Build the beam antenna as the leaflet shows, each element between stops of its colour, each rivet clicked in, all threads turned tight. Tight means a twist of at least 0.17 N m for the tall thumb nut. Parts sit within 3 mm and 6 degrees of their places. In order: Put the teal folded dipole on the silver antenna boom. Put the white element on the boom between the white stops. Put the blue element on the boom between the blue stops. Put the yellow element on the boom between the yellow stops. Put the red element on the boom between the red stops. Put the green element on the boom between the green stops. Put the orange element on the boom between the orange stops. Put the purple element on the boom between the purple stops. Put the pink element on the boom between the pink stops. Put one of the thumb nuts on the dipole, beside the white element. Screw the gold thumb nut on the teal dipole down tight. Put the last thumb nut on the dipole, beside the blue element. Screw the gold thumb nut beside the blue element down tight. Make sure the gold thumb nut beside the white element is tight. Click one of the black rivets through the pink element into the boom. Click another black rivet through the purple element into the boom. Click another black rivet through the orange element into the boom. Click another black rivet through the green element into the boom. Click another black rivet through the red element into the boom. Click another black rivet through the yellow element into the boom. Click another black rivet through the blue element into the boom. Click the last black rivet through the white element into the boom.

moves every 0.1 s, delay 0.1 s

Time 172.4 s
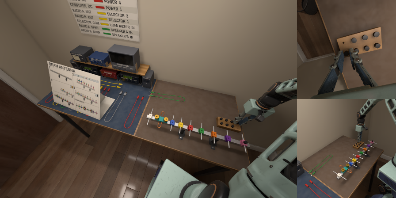C552 R641659330500600500405500531018e596532281 E533552

hold
hold
hold
hold
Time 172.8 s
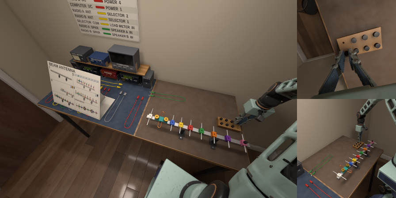C552 R641659330500600500405500531013e596532281 E533552

hold
R500489500
R500477499
R497464497
R494457495
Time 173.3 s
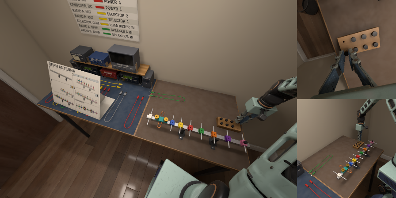C552 R641656330500600500405500531013e594529279 E533552

R490453493
R488455491
R487465490
R485478488
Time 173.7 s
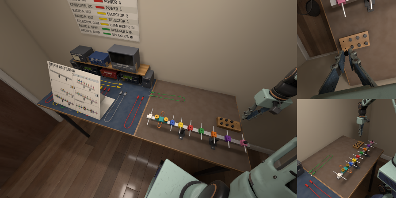C552 R638635327500600501405500531013e586519272 E533552

R479491483
R471497477
R465500471
R462500469
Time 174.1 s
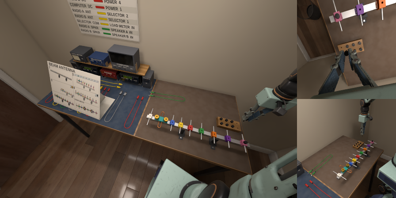C552 R628629319500600500405500531013e578512265 E533552

R460500468
R461500470
R466500473
R472501478
